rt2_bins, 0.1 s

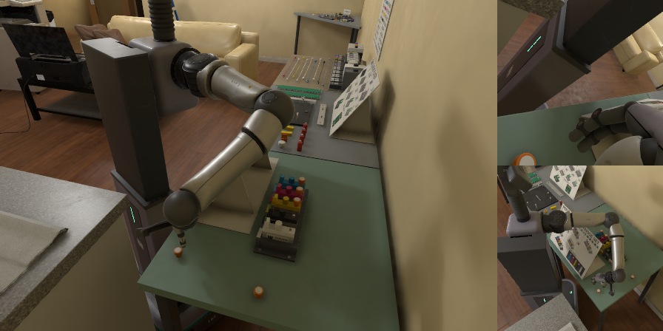R -168 -359 887, 1 1 -100, 52 85 1, 41, tips 12 12 105, 20 66 105, 5 66 106, -8 34 55. Base. Camera -425 -857 1465, 58 60 -56, 73 -69 2

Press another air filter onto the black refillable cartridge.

0 127 129 127 128 128 128 123 128 128 128 128 128 128 128 128 128 128 128 128 128 128 128
